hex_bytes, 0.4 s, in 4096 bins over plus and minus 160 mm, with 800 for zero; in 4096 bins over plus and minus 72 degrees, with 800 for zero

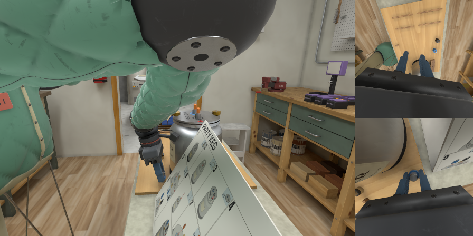R -52 376 603, 25 97 -1, -2 0 -100, 25. L 17 45 1024, -1 100 0, 96 0 -28, 30. Base. Camera 1189, 0 27 96, 100 -1 0

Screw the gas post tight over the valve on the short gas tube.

98579839186B80265CFFF800800800800800800BB0800800800
